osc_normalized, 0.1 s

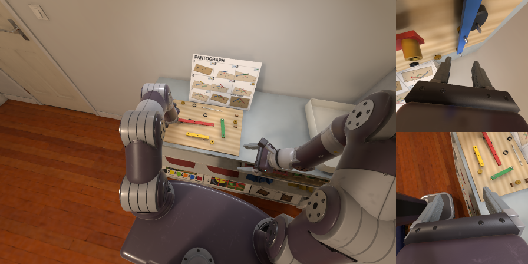R 336 -72 211, 13 67 -73, 99 -4 14, 94. L 597 410 88, 73 43 -54, -12 85 52, 49. Base. Head 19 57. Camera 9 24 842, 51 18 -84, 33 -95 0

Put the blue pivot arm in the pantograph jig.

[0.000, 0.000, 0.000, 0.000, 0.000, 0.000, -1.00, -0.019, 0.010, 0.000, 0.147, 0.090, -0.136, -0.05, 0.000, 0.000, 0.000, 0.000, 0.000]
